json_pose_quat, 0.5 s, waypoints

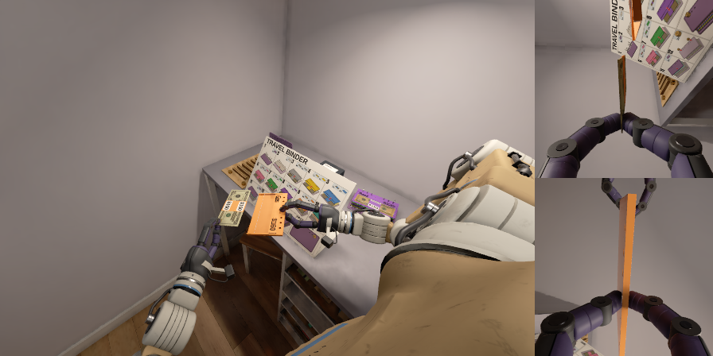R 342 -345 228, 84 54 -8, 11 -2 99, 0, tips 0 -7 145, 0 7 146. L 427 -175 228, 65 -76 -3, -9 -3 -100, 0, tips 0 4 145, 0 -7 146. Base. Head -40 39. Camera 79 -59 669, 59 -50 -63, -65 -76 0
{"right": {"position": [0.342, -0.345, 0.228], "rotation": [0.301, 0.374, 0.632, 0.609], "gripper": 0.000, "thumb": [0.000, -0.007, 0.145], "index": [0.000, 0.007, 0.146]}, "left": {"position": [0.427, -0.175, 0.228], "rotation": [0.214, -0.277, 0.664, -0.661], "gripper": 0.000, "thumb": [0.000, 0.004, 0.145], "index": [0.000, -0.007, 0.146]}, "base": [0.000, 0.000, 0.000], "head": [-0.701, 0.681]}

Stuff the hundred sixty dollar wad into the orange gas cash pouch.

{"right": {"position": [0.362, -0.333, 0.233], "rotation": [0.318, 0.360, 0.609, 0.631], "thumb": [0.000, 0.022, 0.126], "index": [0.000, -0.035, 0.112]}, "left": {"position": [0.427, -0.176, 0.228], "thumb": [0.000, -0.024, 0.126], "index": [0.000, 0.036, 0.111]}, "head": [-0.699, 0.681]}
